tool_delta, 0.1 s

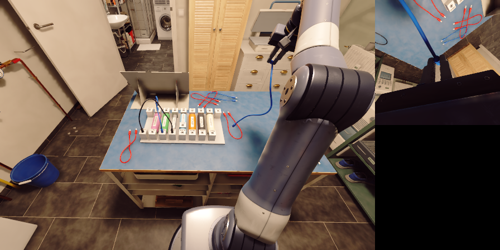R 344 252 587, 0 91 41, -91 -17 37, 13. Base. Camera 692, 0 74 68, 100 0 0

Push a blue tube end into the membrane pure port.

R500500500500500500488 B500500500
